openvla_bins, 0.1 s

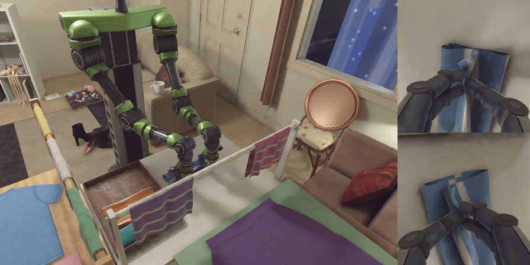R -105 221 1289, -33 46 83, -43 -85 30, 0, tips 0 -9 145, 12 3 147, -12 3 147. L 23 166 1373, -33 46 82, 51 82 -25, 0, tips 0 9 146, 12 -6 148, -12 -5 147. Base. Camera 1004, 5 -80 -59

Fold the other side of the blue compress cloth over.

129 131 128 128 128 128 0 128 128 128 128 128 128 128 128 128 130 132 128 128 128 128 1 128 128 128 128 128 128 128 128 128 128 128 128
